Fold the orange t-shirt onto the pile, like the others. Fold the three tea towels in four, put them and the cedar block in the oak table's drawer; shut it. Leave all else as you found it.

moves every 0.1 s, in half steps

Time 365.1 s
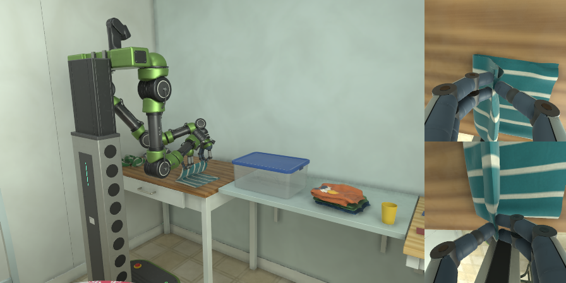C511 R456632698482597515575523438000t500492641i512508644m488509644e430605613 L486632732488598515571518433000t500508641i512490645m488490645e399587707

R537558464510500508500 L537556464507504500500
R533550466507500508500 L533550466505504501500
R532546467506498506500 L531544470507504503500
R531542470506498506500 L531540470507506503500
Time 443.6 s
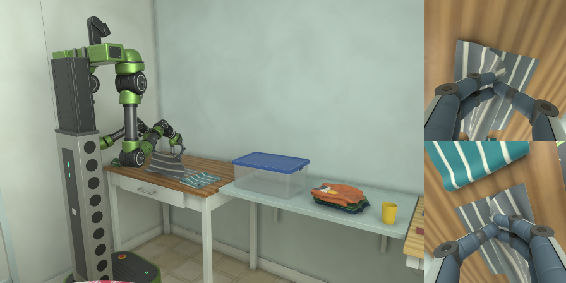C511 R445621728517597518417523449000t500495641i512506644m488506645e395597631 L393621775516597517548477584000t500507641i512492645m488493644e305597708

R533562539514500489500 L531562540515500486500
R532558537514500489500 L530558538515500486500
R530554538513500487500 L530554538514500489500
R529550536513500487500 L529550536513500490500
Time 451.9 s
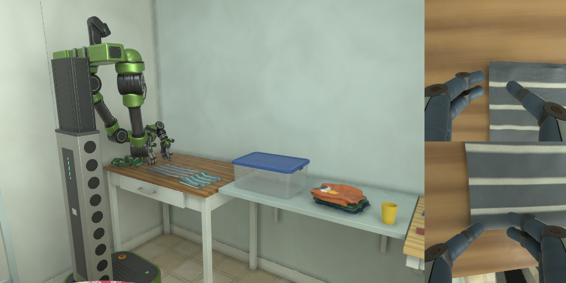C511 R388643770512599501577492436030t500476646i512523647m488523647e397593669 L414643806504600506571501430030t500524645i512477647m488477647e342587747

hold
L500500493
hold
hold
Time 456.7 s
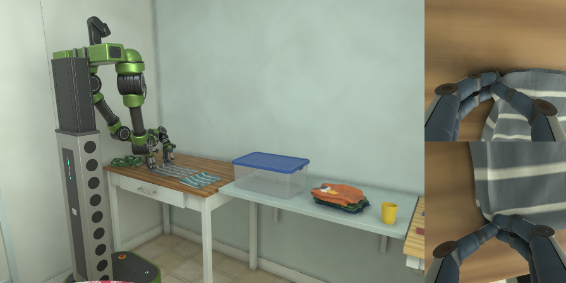C511 R387652770507600493573490432000t500495641i512506644m488506644e398591675 L416652803504600497575495434000t500505641i512493644m488491645e346584751

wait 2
R504494495501500502500 L501496495t500485492
R507488491504500502500 L507490491
R512482488505500504500 L511482487i500514493
R516476484506500506500 L514476485499500498500
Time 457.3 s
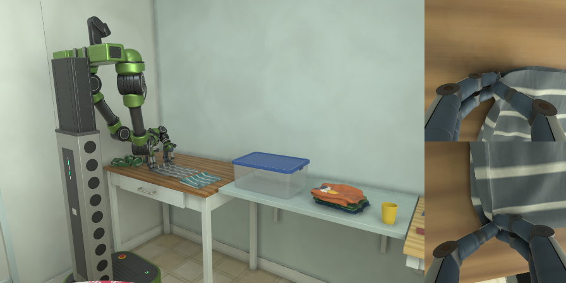C511 R389650769506600495573493432000t500495641i512506644m488506644e398592674 L417650802504600497575495434000t500504641i512494644m488492645e346584750

R520470479504498502500 L518468480498500497500m500516493
R525464476500498500500 L525462476
R530456473498498497500 L532454472497500495500
R536450467495498496500 L536448467497500495500
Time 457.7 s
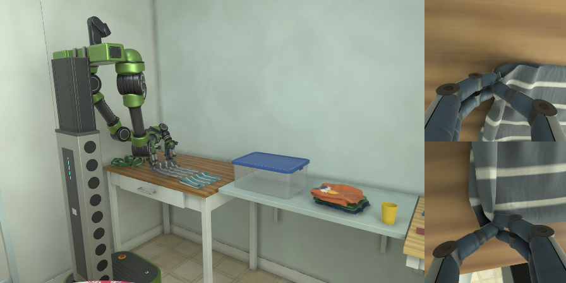C511 R393644766505600496574493433000t500495641i512506644m488506644e399593670 L422644799506600496575493434000t500505641i512494644m488492645e347585749

R541444464495498496500 L540444462496500493500i500514493m500516492
R545440462495498496500 L541442459
R545436459500500500500 L544436457502500499500
R546430456505498504500 L546430456508500505500
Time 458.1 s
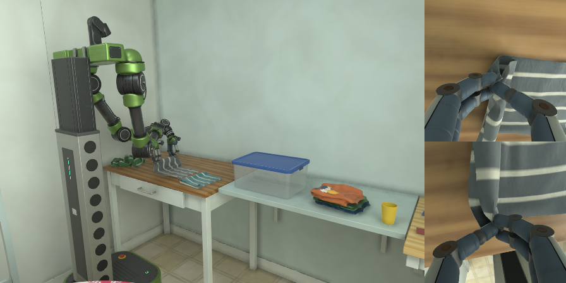C511 R400634759507600495574491433000t500495641i512506644m488506644e401594667 L429634792508600495575491434000t500505641i512494644m488492645e348585747

R549426454508498509500 L549424454511500507500
R551426453509498511500 L551424453512500509500
R549436454510498513500 L551434453512498509500
R547450458510498513500m500485493 L549448457513498511500
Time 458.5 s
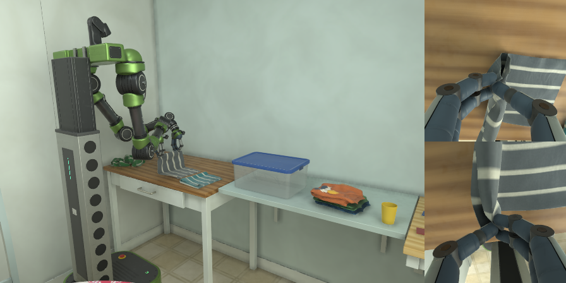C511 R408623752500600500575500434000t500495641i512506644m488506644e403595661 L437623785503600502575499434000t500505641i512494644m488492645e354584744

R542470461510498513500 L542470461512498512500
R538488466510500513500i500486493 L536486467512500512500
R533502469510500513500t500516492 L533502469514500512500
R532510472512500512500 L531510470514500512500
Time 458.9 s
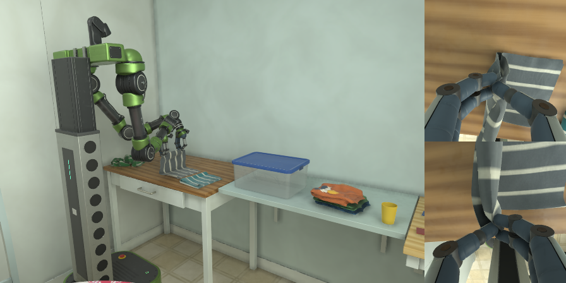C511 R414621748493600506575509435000t500495641i512506644m488506645e403596656 L442621781496600508575508435000t500505641i512494644m488492645e359581742

R534520468512498512500 L534520468512500509500
R538532466512498512500i500485493 L535530465510500506500
R540546462509498511500t500516491 L538544463508500502500
R542558461509498511500 L542556461508500502500
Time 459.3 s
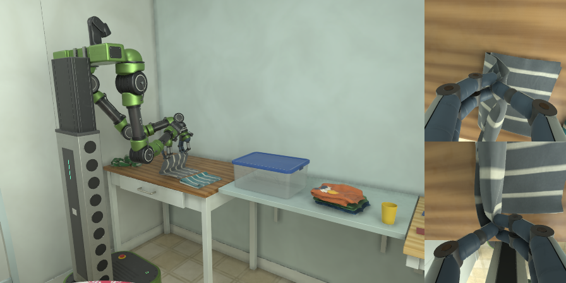C511 R421626742486598512575519437000t500496641i512507645m488507645e403597650 L449626775492598515575516436000t500505641i512494644m488492645e363580739

R542562461509498511500m500484492 L542560461507500500500
R542562461509500511500 L540560462507498500500
R539556465510500508500 L537556464507498500500
R536550467509500507500 L535550465508500502500
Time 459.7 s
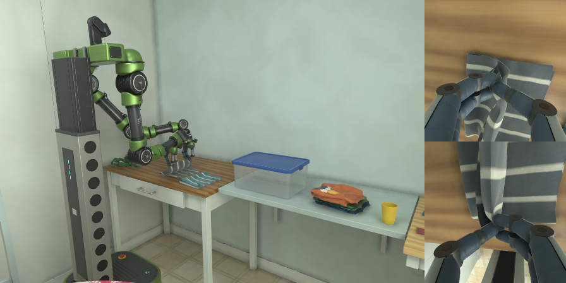C511 R428636736480596518574527438000t500496641i512507645m488506645e401597646 L456636769490598519575520437000t500505641i512494644m488492645e367578736

R533546469509498507500 L533544469508500502500
R531542470507498508500 L531540470508500502500
R530540473507498508500 L527540472508498502500
R529538474506498506500 L527538472507500503500
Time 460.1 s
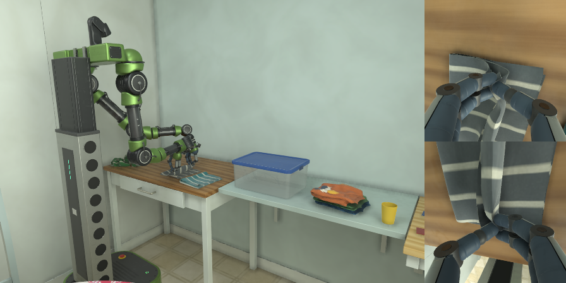C511 R433644731475594522573533440000t500496641i512507645m488506645e401597645 L461644764488596524575524438000t500504641i512494644m488492645e372575734

R525536476506498506500 L525534476507500503500
R523532477506498506500 L523530477505500501500
R516522484 L514520485
hold
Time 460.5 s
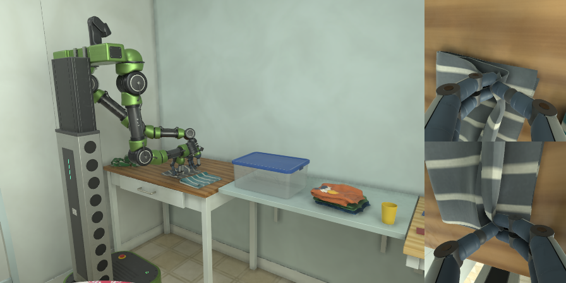C511 R437649728472593524572537442000t500496641i512507645m488506645e402597645 L465648761487596526575527439000t500504641i512494644m488492645e378571733

L500502496502500499500
hold
hold
hold
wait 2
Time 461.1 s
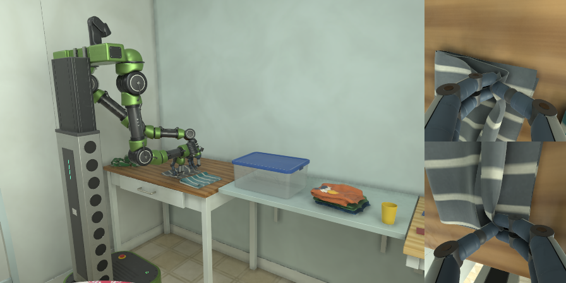C511 R437649728472593524573537442000t500496641i512507645m488506645e402597645 L465649760487595527575527439000t500504641i512494644m488492645e378571732

R496498500 L496498500
hold
hold
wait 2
R502500496t500514493i500487494m500486494 L502500496t500487493i500512494m500514493
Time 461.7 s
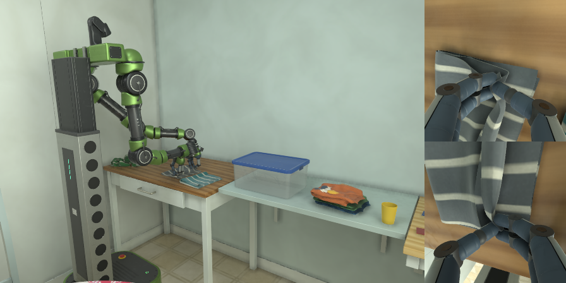C511 R437649728472593524573537442000t500496641i512507645m488507645e402597645 L465649760487595527575527439000t500505641i512494644m488492645e378571732

R506502494t500504498i500495497m500495497 L505500492t500497499i500503498m500505497
R510502489t500490503i500507501m500507501 L510500489t500510504i500492502m500494501
R512502488t500488504i500508501m500509501 L512500488t500513505i500490503m500492502
R513502487t500480505i500516502m500516502 L513500487t500519504i500484502m500486501
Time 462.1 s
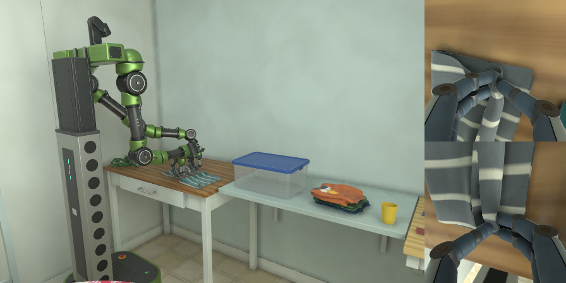C511 R438649726472593524573537442008t500487644i512512645m488512646e402597645 L467649759487595527575527439010t500514645i512487646m488487646e380569732

R515502486t500487502i500511501m500511501 L514500485t500512502i500489501m500490501
R512502486t500493501i500507501 L512500486500500500500t500506500i500494500m500494500
R512500486t500499500m500502500 L512498486
R516496484498500497500 L514494485494500494500
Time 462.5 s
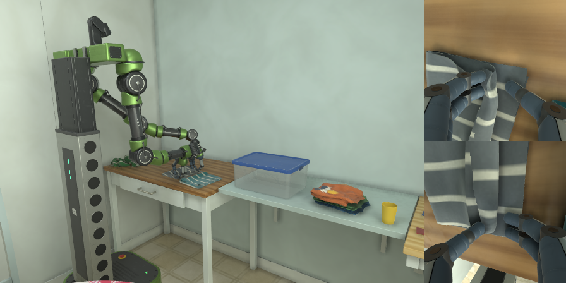C511 R441650724472593524573537442026t500477646i512520646m488520646e403597645 L470649757487595527575527439026t500522645i512479647m488479646e383566732

R521492480493500492500m500502501 L519490482488500488500
R524490478491500489500 L522488478484500481500
R525490476488500488500m500501500 L523488477483500480500
R525490476488500488500 L523488477482500478500
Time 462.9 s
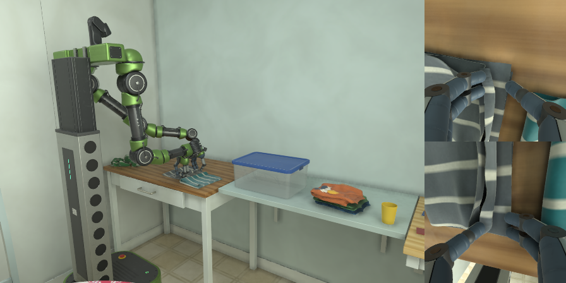C511 R445648720477595520574530440027t500478646i512521647m488521647e403597645 L474648753496598519577515438027t500522645i512479647m488479646e382567732

R525490476490500487500 L523488477483500480500
R518494483
R508496490497500495500 L508494490493500492500
hold
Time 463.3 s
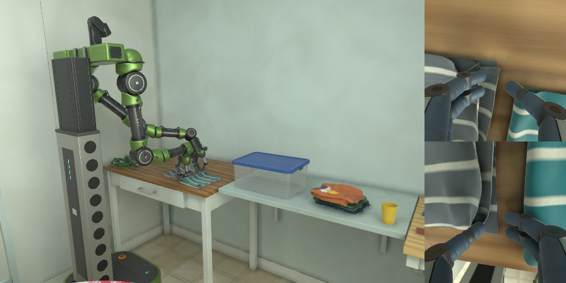C511 R449648717481597516576525439027t500478646i512521647m488521646e403597645 L477647750503599513577505437027t500522645i512479647m488479646e380569732

hold
hold
L496498500
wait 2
R492482498493500492500 L498482504498502497500
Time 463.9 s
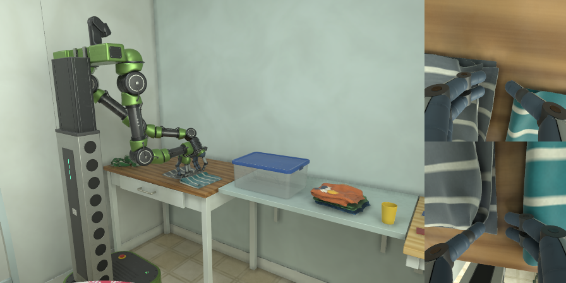C511 R449648717482597516576525439027t500478646i512521647m488521646e403597645 L477647750504599512578505437027t500522645i512479647m488479646e380569732

R483466499487500487500 L494466510494502494500
R464454514483500480500 L476454526493504492500
R448456534482500478500 L455458541490504492500
R438478549481500476500 L439480550490504492500
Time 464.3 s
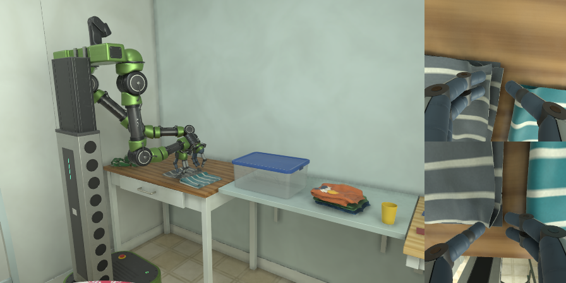C511 R445642719491599508577513438027t500478646i512521647m488521646e401597644 L475641753507599509576500436027t500522645i512479647m488479646e375573733

R438502551480500479500 L439506550490504492500
R453528538480500479500 L454532537490504492500
R475540520483500480500 L477546516493504492500
R502540496488500484500 L501544495494502494500
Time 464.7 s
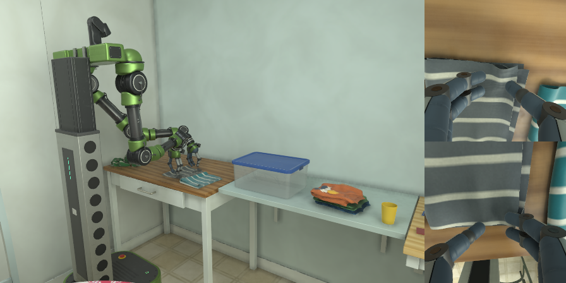C511 R437644726503600497578496437027t500478646i512521647m488521646e401597645 L467644760512599503575493434027t500522645i512479647m488479646e368578736

R522532478 L523532477
R535520465 L536518467
R542512461 L542510461
R541508464 L538508463
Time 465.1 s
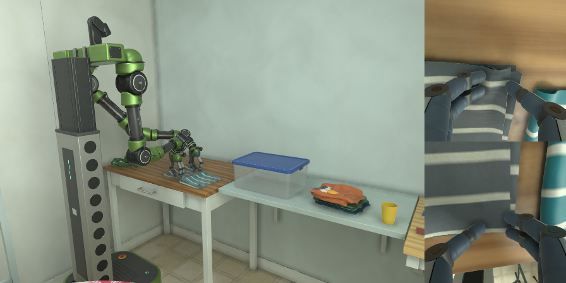C511 R442649721507600494578491437027t500478646i512521647m488521646e400597644 L472649756514599502575491434027t500522645i512479647m488479646e372575736

R534508468 L533508469
R522508478 L523506477
R512504486 L512502486
R503496493 L503494493
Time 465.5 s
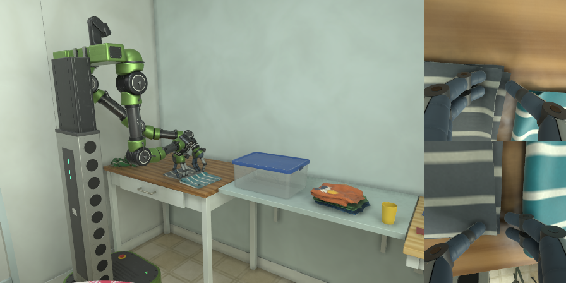C511 R447650717507600495578491438027t500478646i512521647m488521646e400597644 L477650752513599502575491434027t500522645i512479647m488478646e378570735

R501482497 L498482497
R498458501 L497458499
R495432503 L494432501
R490410506 L490410506
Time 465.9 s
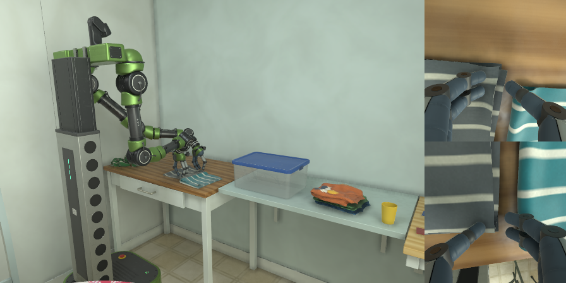C511 R447647717507600494578491438027t500478646i512521647m488521646e400597644 L477647751514599502575491434027t500522645i512479647m488478646e376572735

R488404507 L486404508
R490428506 L488428507
R493460504
R497486502 L497486502
